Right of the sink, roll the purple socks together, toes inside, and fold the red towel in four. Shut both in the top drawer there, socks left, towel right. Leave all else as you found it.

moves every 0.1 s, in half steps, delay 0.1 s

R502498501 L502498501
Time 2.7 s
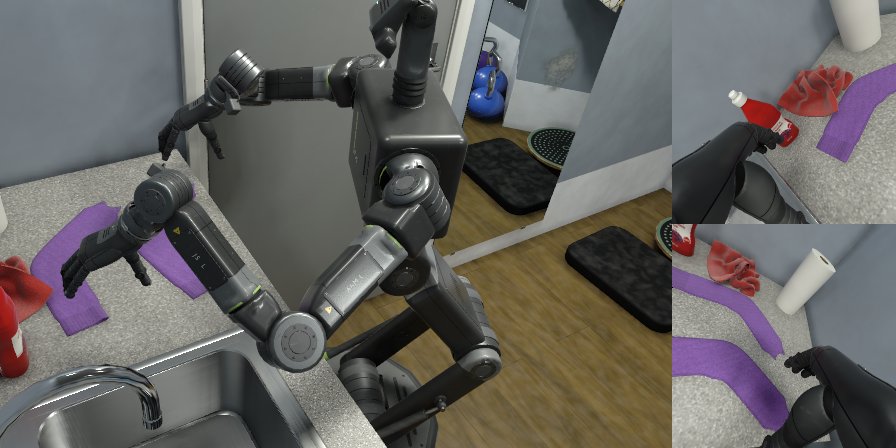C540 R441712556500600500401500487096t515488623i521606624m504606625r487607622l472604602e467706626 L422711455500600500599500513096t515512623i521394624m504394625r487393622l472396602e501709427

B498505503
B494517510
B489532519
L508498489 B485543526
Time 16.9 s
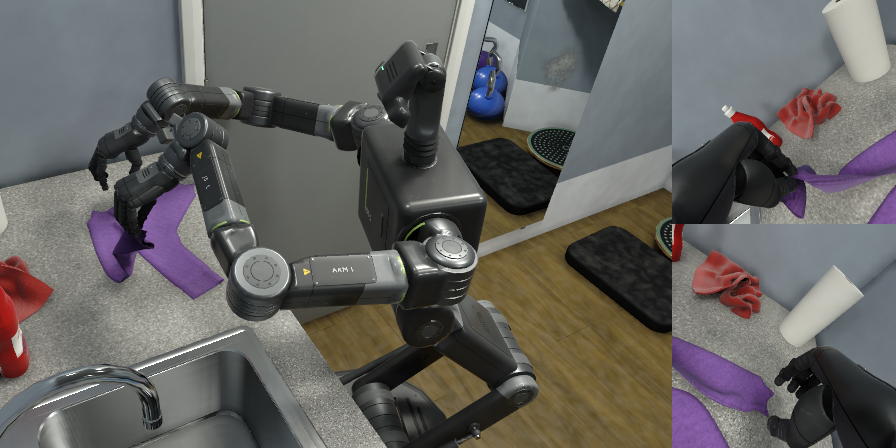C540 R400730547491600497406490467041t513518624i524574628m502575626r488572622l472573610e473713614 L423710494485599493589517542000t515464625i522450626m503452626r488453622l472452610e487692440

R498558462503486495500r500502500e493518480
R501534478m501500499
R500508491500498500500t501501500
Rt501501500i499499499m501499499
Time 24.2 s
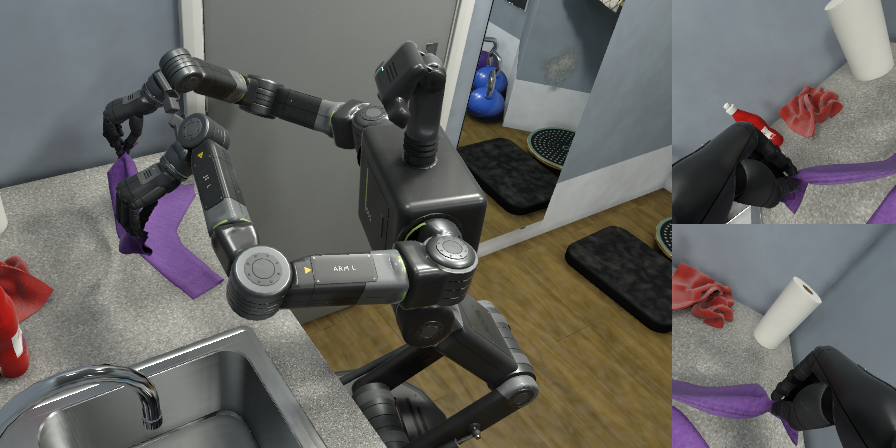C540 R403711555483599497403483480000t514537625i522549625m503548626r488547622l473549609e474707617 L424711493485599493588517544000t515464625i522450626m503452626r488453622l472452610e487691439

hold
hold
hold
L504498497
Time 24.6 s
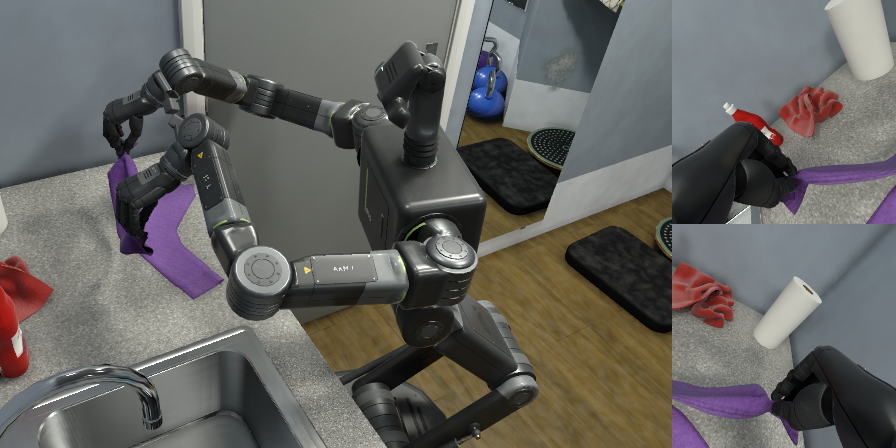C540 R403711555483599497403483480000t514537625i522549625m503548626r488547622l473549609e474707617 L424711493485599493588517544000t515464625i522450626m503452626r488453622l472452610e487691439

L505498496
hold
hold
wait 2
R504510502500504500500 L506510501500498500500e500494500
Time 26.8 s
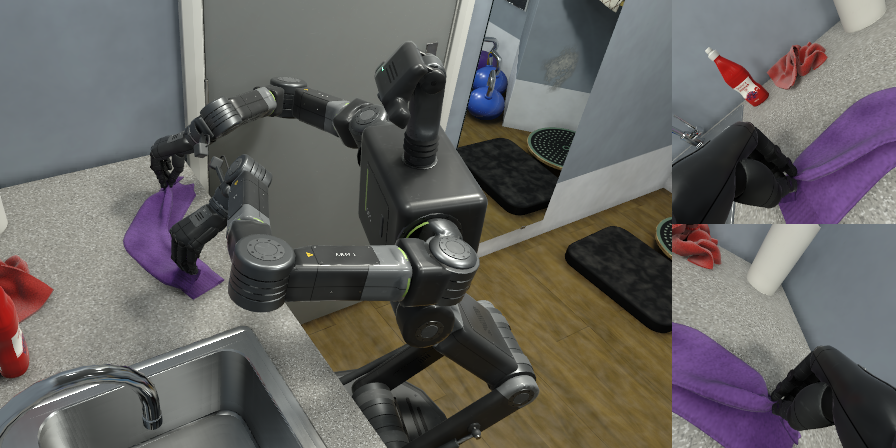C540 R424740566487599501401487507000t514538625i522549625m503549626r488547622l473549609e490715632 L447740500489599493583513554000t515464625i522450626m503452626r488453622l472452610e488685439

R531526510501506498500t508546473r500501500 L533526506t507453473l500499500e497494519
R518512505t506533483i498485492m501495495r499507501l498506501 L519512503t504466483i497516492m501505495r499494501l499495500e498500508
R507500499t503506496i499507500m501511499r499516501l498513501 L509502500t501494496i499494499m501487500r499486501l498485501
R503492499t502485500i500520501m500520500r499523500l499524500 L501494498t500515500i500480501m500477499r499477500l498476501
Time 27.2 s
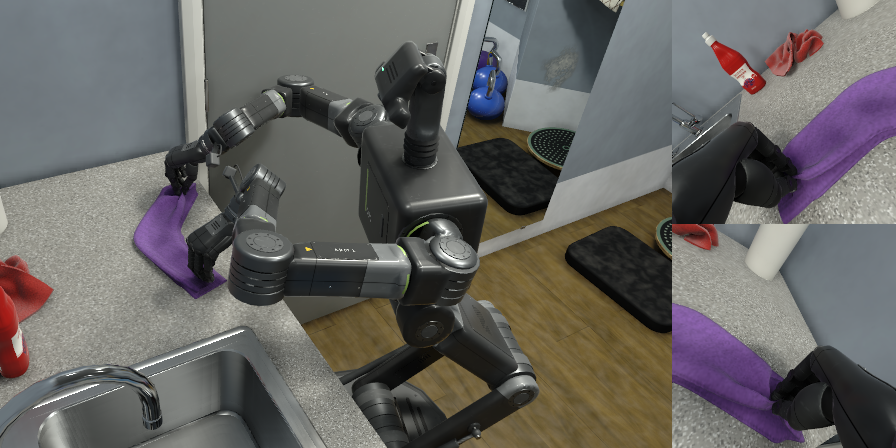C540 R430746569488599502401488512000t513538625i521549625m503549626r487548622l472550609e494715635 L454746502490599493582512555000t515464625i522450626m503451626r487452622l472450610e487685442

R503492499t502479500i500523500m501518500r500517500l501518500 L501492498t500519500i500477500m501479500r500483499l500482500
R503492499t501478501i500520499m501517500r501509499 Lt500520501i499481499m501485499r501491499l501490499
R503490499t500490500i500508499m501508500r501506499l501506499 L503490499t500508500i499492499m501495500r501494499l502494499
R501478498t500498500 L503480499i499499500m500499500
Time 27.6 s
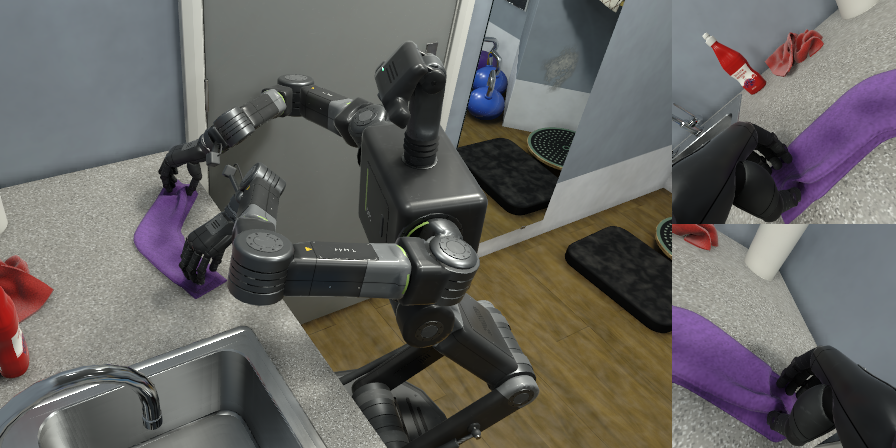C540 R430745569488599502401488512035t515522624i521572625m504570625r487570622l472572610e494715635 L454745502490599493582512555036t515478625i522428626m504428625r487431622l471428610e487684442

R501466498i500499500 L502468496t500499500r500496500
R503456499502496501500 L504458493e509460496
R503452499504490502500t500502500i500498500m500499500r500499500l500499500e499494502 L506452485t500495500i500503500m500503500r500503500l500502500e515442492
R504458502505480503500t500504499i500499500e509482509 L509448471499504502500m500501500r500504500l500504500e523446474
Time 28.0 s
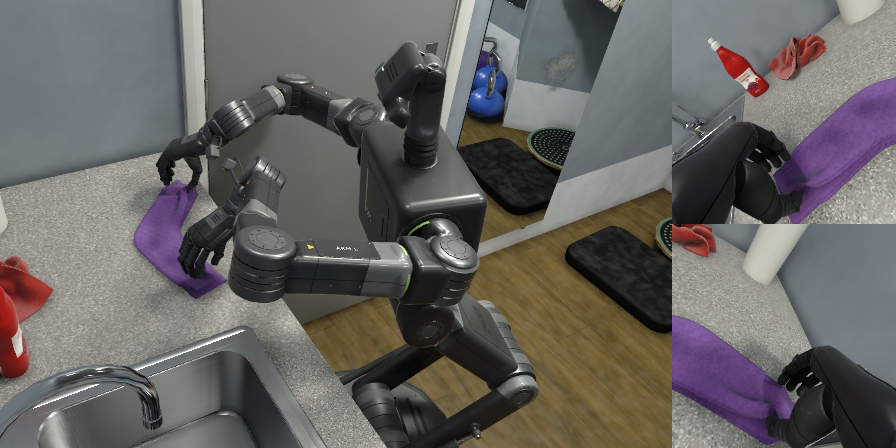C540 R430740569488599502401488511040t515519624i521574625m504574625r487574621l472576609e493713635 L454740501490599493582512555038t515480624i521427626m504427625r487426622l472424610e488681441

R504470502508468502500t500509499i500497500m500497499e521476520 L514450453498508504500t501485497i500508499m500504499e527462451
R502486505512458504500t500501500i500501500m500499500 L520456429498510504500t500497500i500502500m500501500e537474427
R502492505515448506500t500505500i500497500m500498500 L523458412497512505500t501489497i500507498m500505499e551476407
R502498505515444506500t499496500i500500501m500501500 L525460404497514505500t499506501i500498500m500501500e562482399
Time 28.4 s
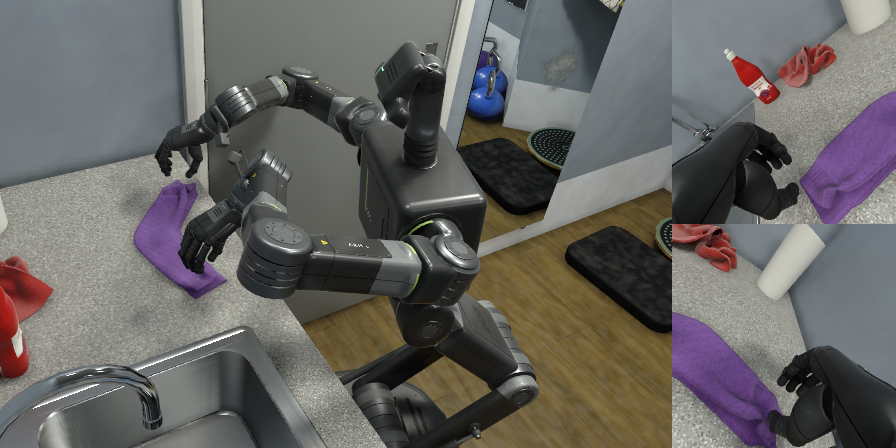C540 R430734570485599505402486490031t516526624i521572625m504572625r487573621l472575609e496710638 L456730493488599493585514552023t516469623i521433625m504430625r487430621l472428610e494672432

R503498506514444508500t500497500 L527460403497514505500e572488396
R501498510514444508500i500501500 L528460402497514505500e583494397
R501498510515444506500 L526462402497514505500e592502402
R501498507515446506500 L525462404497514505500e601508407
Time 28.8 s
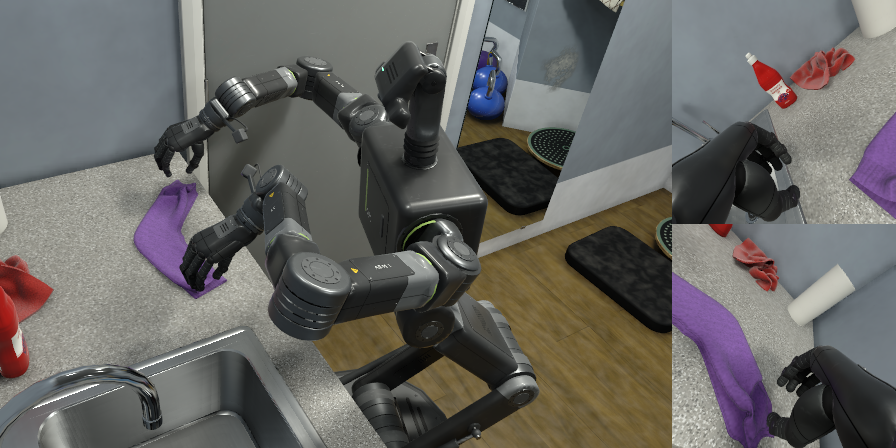C540 R430734571478597508414485451035t515522624i521572626m504572625r487573621l472575609e504705643 L461722473483598493589518543028t515474624i521431625m504431625r487430621l472428610e509669410

R502498508515444506500 L526462402497514505500e609518411
R502498508515444506500 L525464404497514505500e614522423
R501498510517444507500 L523464408497514505500
R501500510516446509500 L520470422497510505500
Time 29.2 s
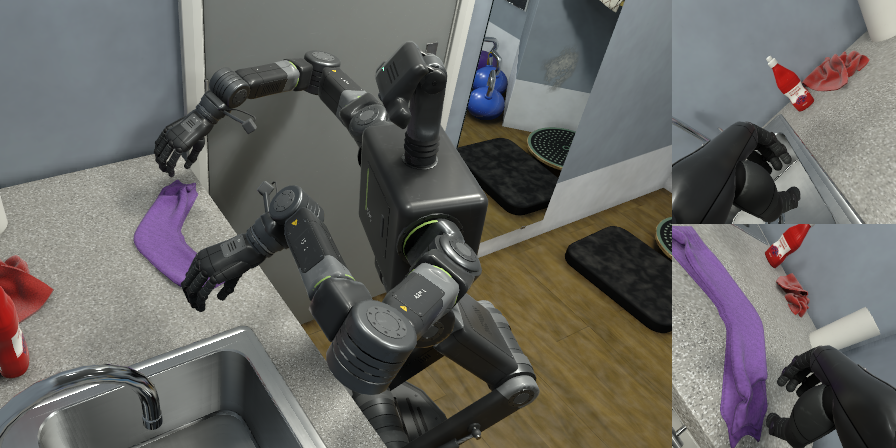C540 R429734573471595508440489421036t515522624i521572625m504573625r487573621l472575609e508703645 L465715453478597493592523533029t515475624i521431625m504431625r487430621l472428610e531672392

R500500509514448508500 L517476439498508504500
R500500509513454505500 L510486465
R500498504510462503500
R498498504506478501500 L498498499500500500500
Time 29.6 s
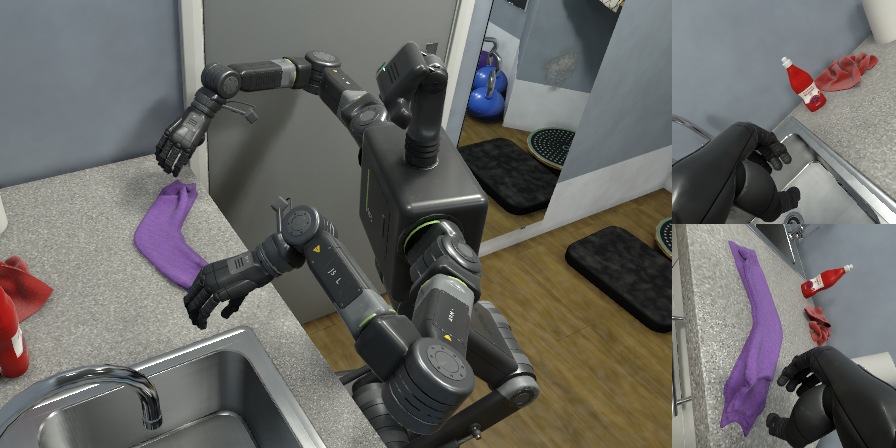C540 R429734575464593506473496404036t515522624i521572625m504573625r487573621l472575609e508703645 L468710441476597493593525527029t515475624i521431625m504431625r487430621l472428610e547678384

hold
hold
R503498499
hold
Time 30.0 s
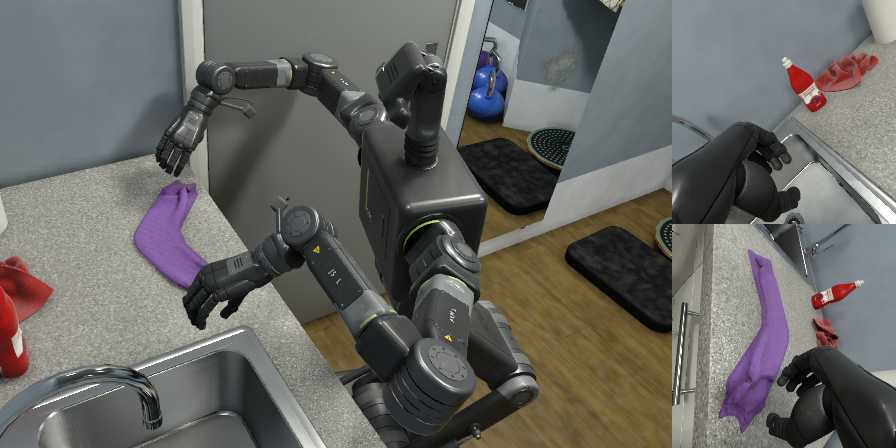C540 R429734576463593505482498402036t515522624i521572625m504573625r487573621l472575609e507704645 L468710441476597493593525527029t515475624i521431625m504431625r487430621l472428610e547678384

hold
hold
R500500500 L498500499
hold
R500500500 L500500500
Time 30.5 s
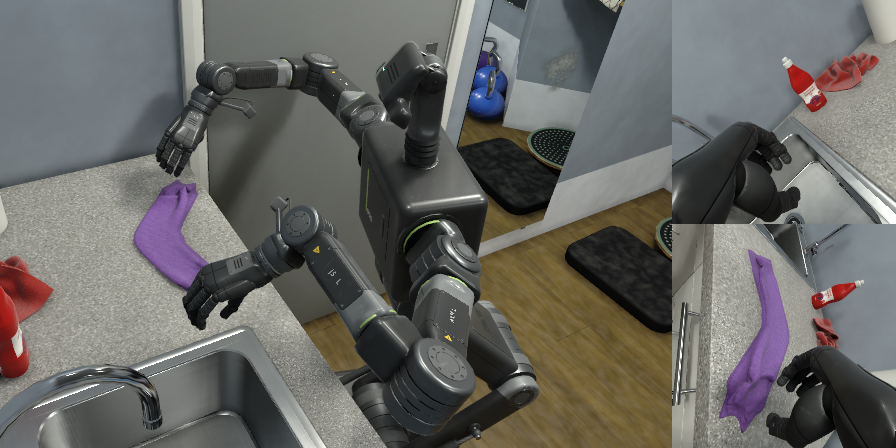C540 R429734576463593505482498402036t515522624i521572625m504573625r487573621l472575609e507704645 L468710441476597493593525527029t515475624i521431625m504431625r487430621l472428610e547678384

hold
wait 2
R499514502499500490500t500497500i500503500m500502500r500503500l500502500
R498532504497498480500
R497548505496498473500
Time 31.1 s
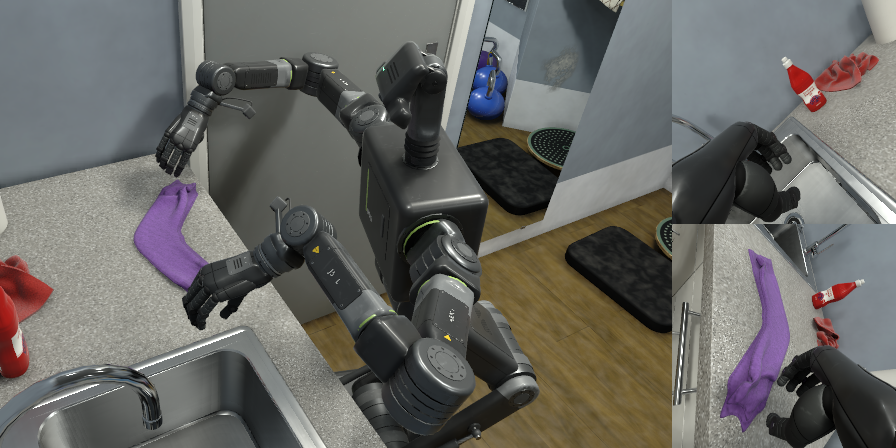C540 R429735576465594505482498402037t515522624i521573625m504573625r487573621l472575609e506704644 L468710441476597493593525527029t515475624i521431625m504431625r487430621l472428610e546678384

R497552505496500470500
R498550504495500472500
R499544502495500479500
R499530502499500490500
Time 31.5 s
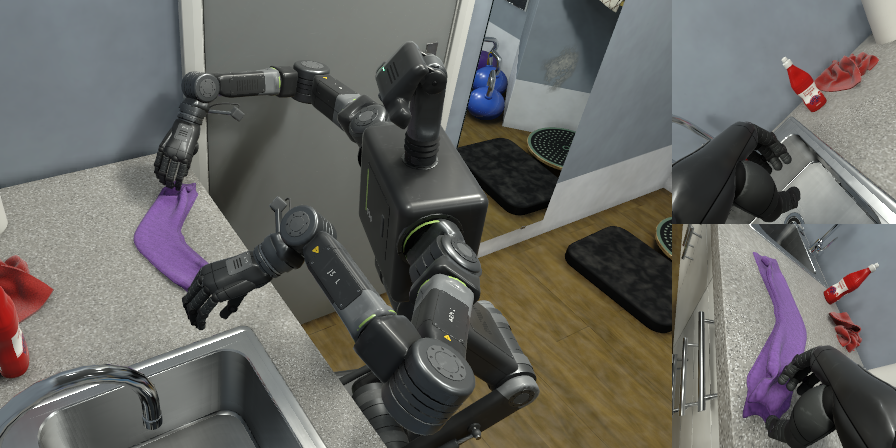C540 R429746577485599501482499402041t515519624i521575625m504575625r487576621l472577609e502709642 L468710441476597493593525527029t515475624i521431625m504431625r487430621l472428610e546678384

R500520500t500502500i500497500m500498500r500498500l501497500
R501516498t500505500i500496500m500496500r500495500l501494500
R499516497
R499514497504500497500i501496501m500496501r500495500l500495500
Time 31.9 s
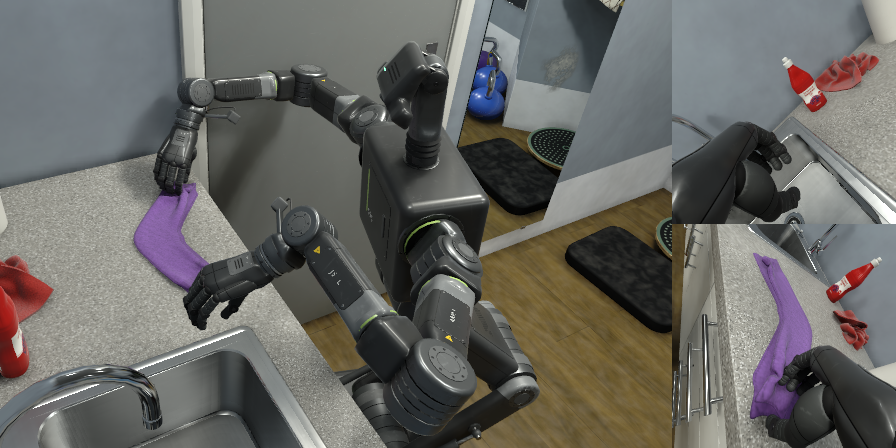C540 R429749577488599499482497402037t515521624i520573625m504572625r487574621l473574609e501710641 L468710440475597493593526527029t515475624i521431625m504431625r487430621l472428610e546678384

R499514497t500503501m500496501r500495500l500495500
R500514496i501497501m500496501r500495500l500495500
R500516496t500503500i500496500m500495500r500495500l500495500
R500516496t500505500i500496500m500495500r500495500l500495500
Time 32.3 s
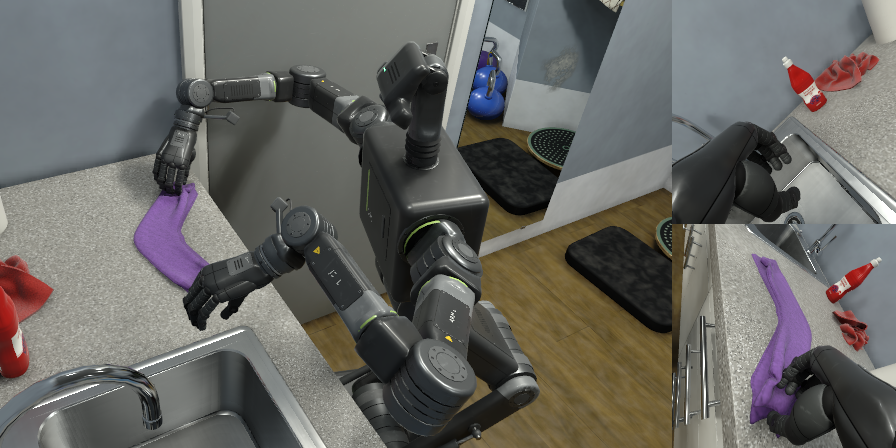C540 R429748575489599499482497402028t515525625i521568625m504567625r487567621l473567609e500710640 L468710440475597493593525527029t515475624i521431625m504431625r487430621l472428610e546678384

R500516496t500506500i500496501m500495500r500495500l500495500
R500516496t500505500m500495500r500495500l500495500
R499516497t500506500i501497501m500495500r500495500l500495500
R499516497t500506499i501496500m500495500r500495500l500495500
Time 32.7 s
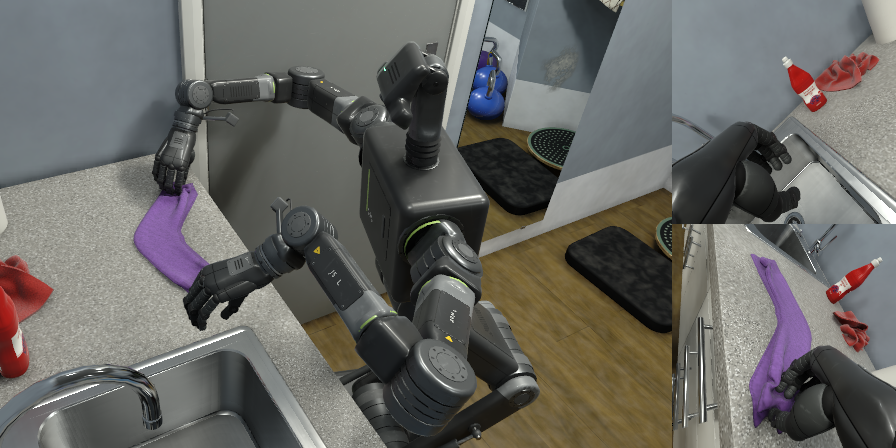C540 R429748574489599499482497402017t515529625i520562625m504561625r487561621l472561609e499711639 L468710440475597493593525527029t515475624i521431625m504431625r487430621l472428610e546678384

R499516497t500506499i501496500m500495500r500495500l500495500
R499516497t500506500i500501501m500495500r500495500l500495500
R501516498i500503501m500495500r500495500l500495500
R501516498t500505500m500495500r500495500l500495500
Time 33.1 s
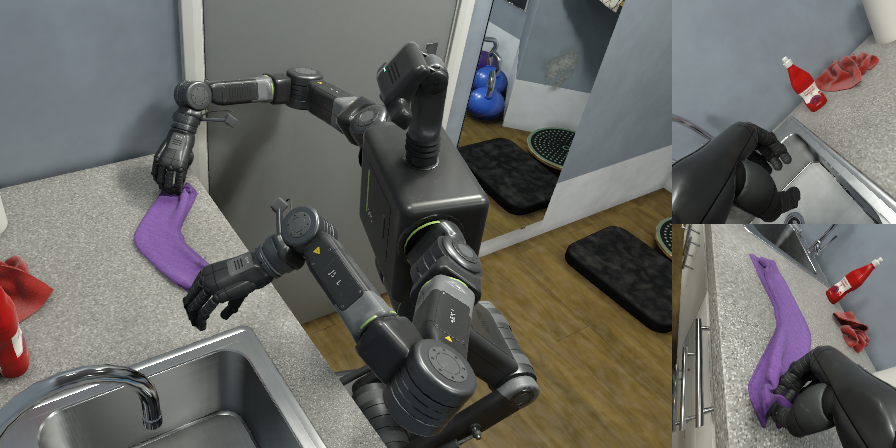C540 R428749572489599499482497402006t515535624i521556624m504555625r487555622l472555609e498712639 L468710440475597493593525527029t515475624i521431625m504431625r487430621l472428610e546678384

Rt500507499m500495500r500495500l500495500
R500510500t500508499m500500499r500495500
R500504500t500507499i500503501m500499499r500499500l501499500
R500490500504500497500t502520492i500494498m500494497l501502500
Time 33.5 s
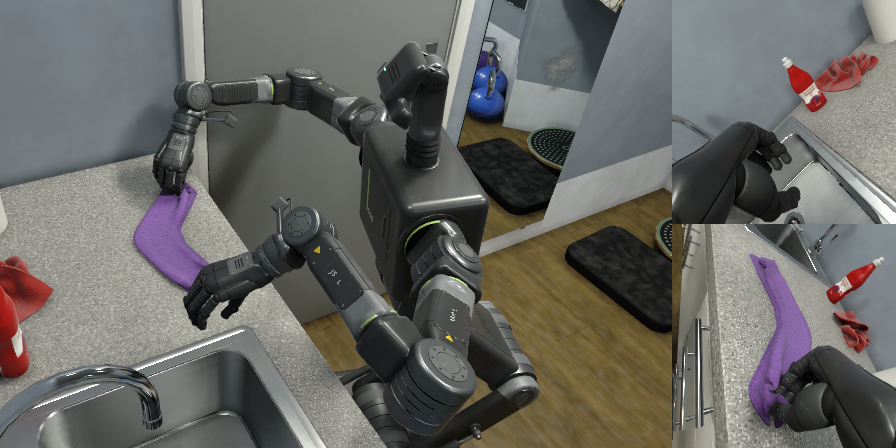C540 R428748572489599500482498402004t515536625i521556624m504553626r487549622l472549609e498712639 L468710441475597493593526527029t515475624i521431625m504431625r487430621l472428610e546678384

R499476497505500498500t504535482i499485494m501488495
R498464495507500499500t506544472i499478490m501485493l500502500
R501462494509500500500t504536480i499481492m501487494
R502474496t502528486i500485494m500490495
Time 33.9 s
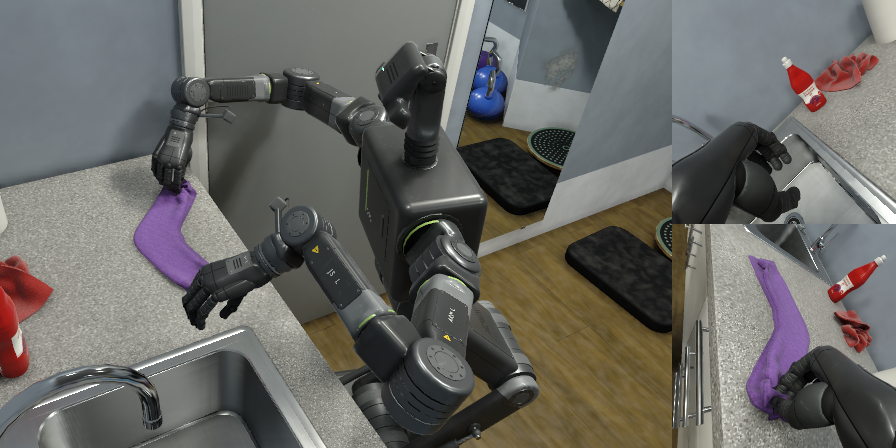C540 R428745572490599503482501402000t517542624i520557625m505553626r487549622l473551609e496711637 L468710441476597493593525527029t515475624i521431625m504431625r487430621l472428610e546678384

Rt501521491i500489496m499491496
Rr500499500l500499500
Ri500489496
Rt501521491
hold
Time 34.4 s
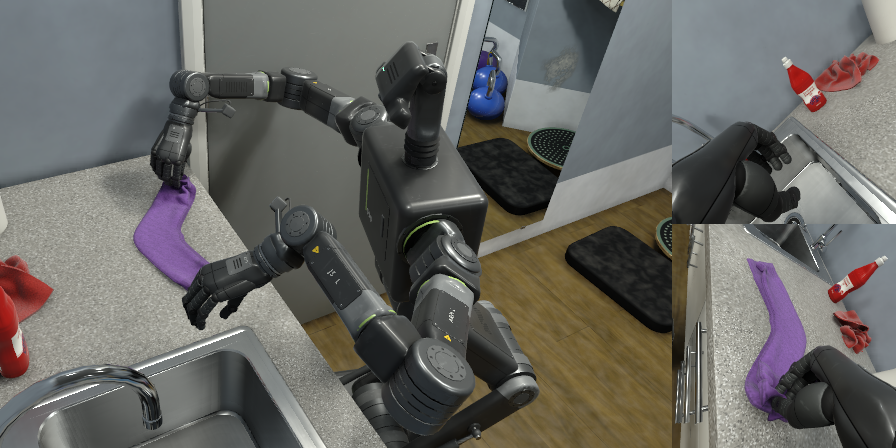C540 R428742572490599506482504402000t517542624i520558625m503552626r487548622l473550609e494710637 L468710441476597493593525527029t515475624i521431625m504431625r487430621l472428610e546678384

hold
R495484472508496493500e464498474
R490472442518492484500e426496439
R485466419531490480500t501523490i500488496
R485472414542488482500
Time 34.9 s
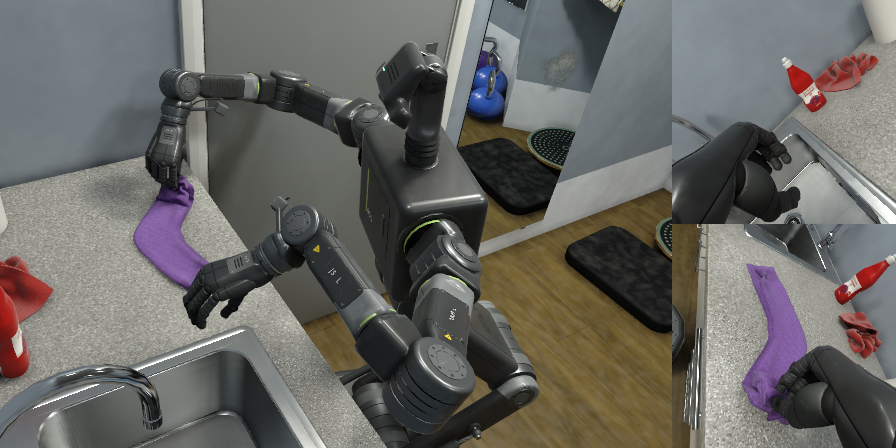C540 R427738565497599513486513402000t517542624i520558625m503552626r487548622l473550609e487710631 L468710441475597493593526527029t515475624i521431625m504431625r487430621l472428610e546678384

R487488415551486489500
R491506420555484496500t501527486i499485494m501490495
R492526423548482499500t502532484i499483493m502489495
R493538425536482501500t503535480i499481491m502488494
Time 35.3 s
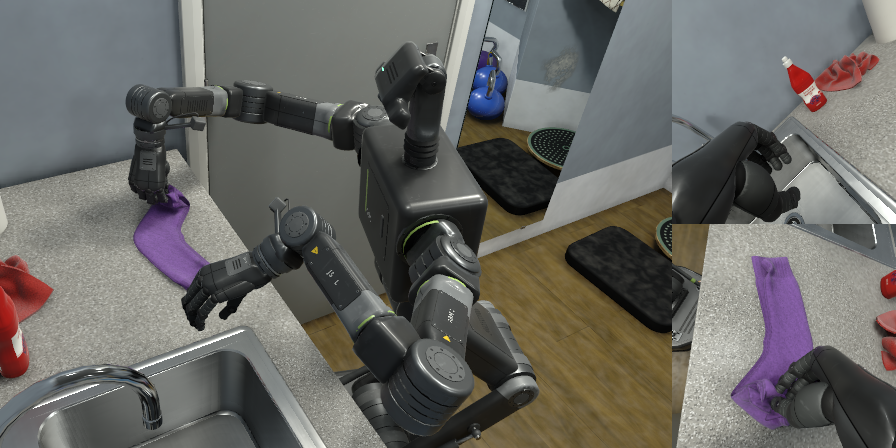C540 R424737550502588547498547412000t517542624i521557625m503551625r487548622l473550609e468706608 L467710440476597493593525527029t515475624i521431625m504431625r487430621l472428610e546678384

R495540438521484502500t504539476i498479490m502487493
R495532454511486501500t503540475i496479490
R497516476504492500500t499527485i494486493m500496496r500506501l498506501
R501504489t497499497i496503499m501513500r500515501l498514501
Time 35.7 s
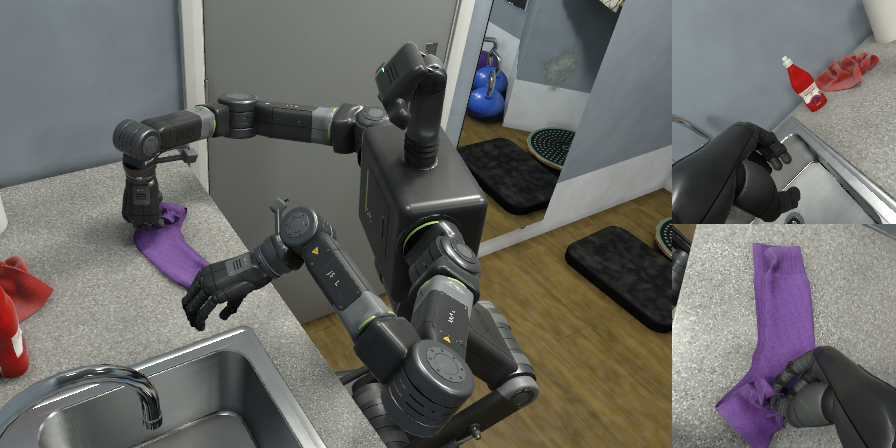C540 R422744538496581559507559420000t519543624i524557625m503548624r487548622l473550609e462707592 L468710440476597493593525527029t515475624i521431625m504431625r487430621l472428610e546678384

R502496496t497478500i498515500m501523501r499526501l500521500
R503496495497500501500t497474501i498517500m501518500r500517499
R502492483496500500500t498476502i499516501m501516501r501509499l501510499
R504486472489500499500t499490501i499506501m500507501r501505499l501507499
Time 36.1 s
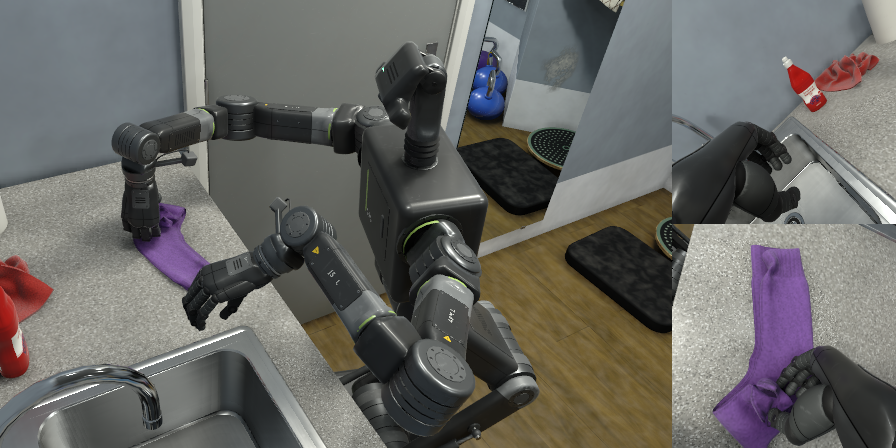C540 R422744537495581559507559419032t515524624i521572625m504569624r487571622l472571610e461707589 L468710440476597493593525527029t515475624i521431625m504431625r487430621l472428610e547678384

R506470469478500499500t500498500i500501500r500504500
R505456478468502501500t500502500i500498500m500499500r500502500l501502500
R505452503458506502500e515502556
R504458530450510505500t500502500
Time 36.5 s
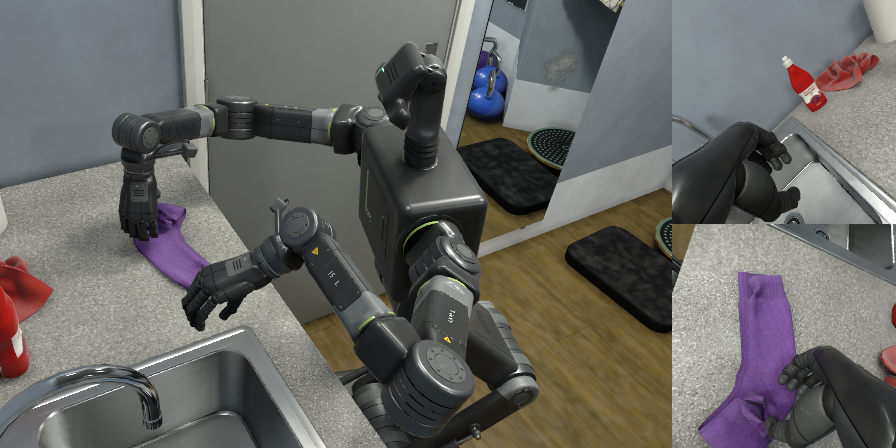C540 R423738530496590544506544411040t515519624i521574625m504574626r488575622l473576609e461707589 L468710440476597493593525527029t515475624i521431625m504431625r487430621l472428610e547678384

R505472557445514509500i500499500
R507488572443518512500
R506498576445520513500
R508500573448520513500
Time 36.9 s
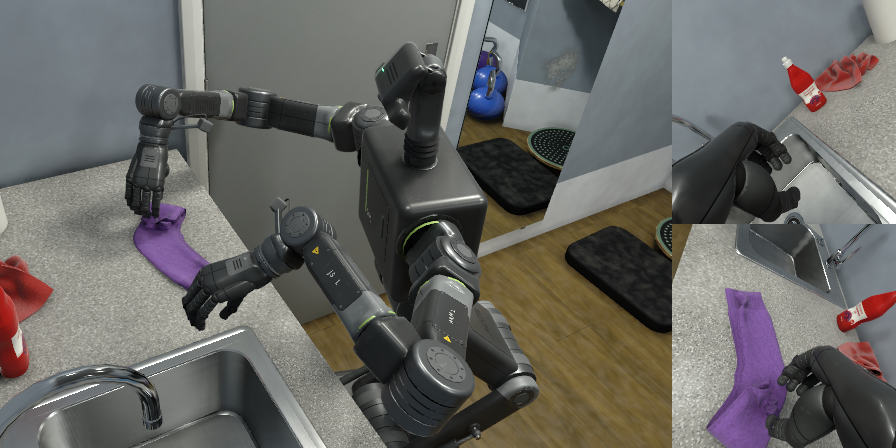C540 R423734540491599508495508400038t515520624i521573625m504573625r488574622l473575609e471712611 L468710441476597493593525527029t515475624i521431625m504431625r487430621l472428610e547678384

R509498564455518512500
R506498551463516510500
R503498529479510505500
R501500510
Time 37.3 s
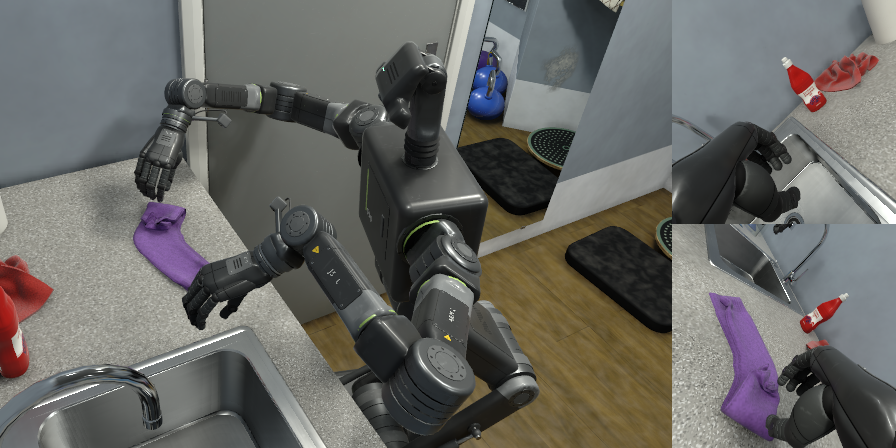C540 R424734551482596480483477404038t515520624i521573625m504573625r488574622l473575609e488717630 L468710441476597493593525527029t515475624i521431625m504431625r487430621l472428610e547678384

hold
hold
hold
R502514501498496495500
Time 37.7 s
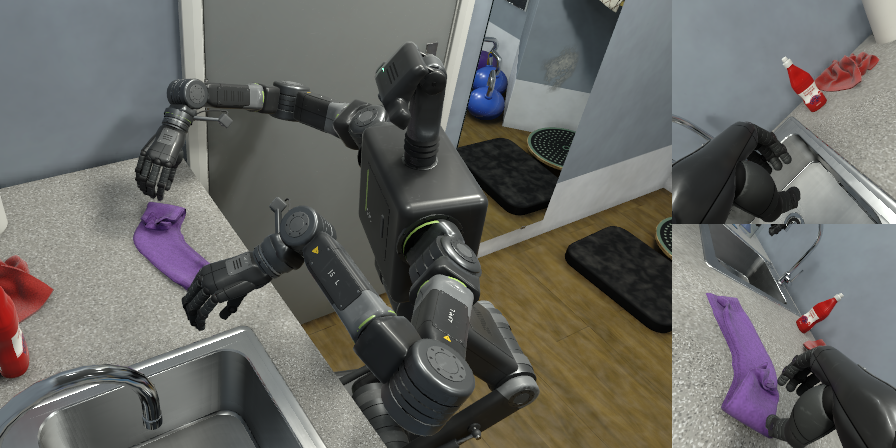C540 R424734551482596480482476404038t515520624i521573625m504573625r488574622l473575609e490717632 L468710440476597493593525527029t515475624i521431625m504431625r487430621l472428610e546678384

R502530501499494490500
R502544501498492487500
R503548499499492486500
R502546501498492487500e496512491
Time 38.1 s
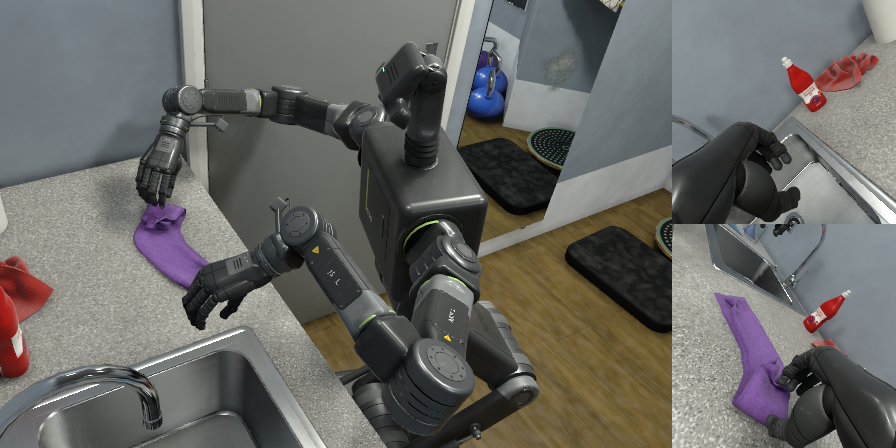C540 R425741552490597477485476404038t515520624i521573625m504573625r488574622l473575609e489719631 L468710441476597493593525527029t515475624i521431625m504431625r487430621l472428610e546678384

R502540501499494490500
R502528501
R503520499t500502500i500497500m500497500r500497500l500498500
R503514499500500500500t500504500i500495500m500495500r500495500l500496500
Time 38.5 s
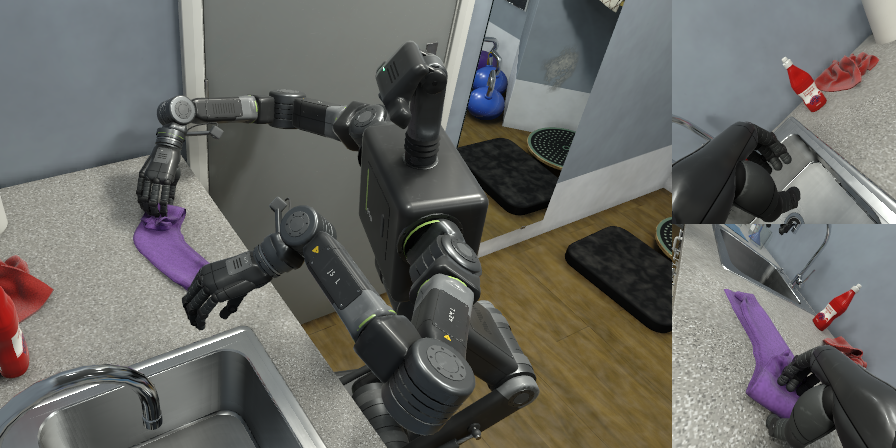C540 R425747552496597476487476404037t515521624i521573625m504573625r488574622l473575609e489722629 L468710441476597493593525527029t515475624i521431625m504431625r487430621l472428610e546678384

R501514498498500499500i500495500m500495500r500495500
Ri500495500m500495500r500495500l500496500
R499514497496500498500t501503501i500495500m500495500r500495500l500495500
R500516496i500495500m500495500r500495500
